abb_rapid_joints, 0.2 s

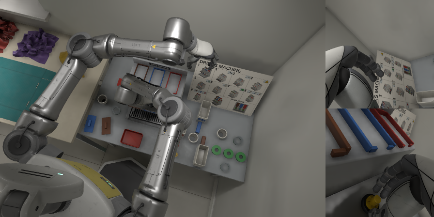R joints 96 7 -104 76 -110 88 -45, 564 74 180, 2 -6 -100, 74 -67 5, 28, tips 15 28 134, 26 74 135, 7 72 136, -11 43 69. L joints 93 29 -60 83 80 -70 24, 715 -93 519, 1 0 -100, -65 76 -1, 67, tips 12 -9 134, 26 -92 136, 7 -93 135, -11 -44 71. Torso joints 781. Base. Camera 258 -215 1271, 27 19 -94, 56 -83 0
T_ROB_R: MoveAbsJ [95.6,6.5,-103.9,75.9,-109.7,87.9,-45.1], vmax, fine, tool0;
T_ROB_R: g_MoveTo 28.1;
T_ROB_R: Set_thumb [14.9,28.5,134.1];
T_ROB_R: Set_index [25.8,73.5,135.2];
T_ROB_R: Set_middle [6.9,72.0,135.5];
T_ROB_R: Set_ring [-10.9,43.2,69.2];
T_ROB_L: MoveAbsJ [93.1,29.5,-59.6,83.0,79.5,-70.5,24.3], vmax, fine, tool0;
T_ROB_L: g_MoveTo 67.0;
T_ROB_L: Set_thumb [11.8,-9.1,133.9];
T_ROB_L: Set_index [26.1,-92.1,135.6];
T_ROB_L: Set_middle [7.1,-92.5,135.3];
T_ROB_L: Set_ring [-11.0,-43.8,71.2];
Set_torso [781.3];
Set_base [0.0,0.0,0.0];

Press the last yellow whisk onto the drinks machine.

T_ROB_R: MoveAbsJ [96.1,6.8,-103.6,76.4,-109.3,88.2,-45.2], vmax, fine, tool0;
T_ROB_R: Set_thumb [15.2,28.4,134.1];
T_ROB_R: Set_index [25.8,73.1,135.3];
T_ROB_R: Set_middle [7.0,72.3,135.6];
T_ROB_R: Set_ring [-10.9,43.5,70.6];
T_ROB_L: g_MoveTo 66.6;
T_ROB_L: Set_thumb [11.7,-9.4,133.9];
T_ROB_L: Set_index [26.1,-91.9,135.6];
T_ROB_L: Set_middle [7.2,-92.4,135.3];
T_ROB_L: Set_ring [-11.1,-43.8,71.3];
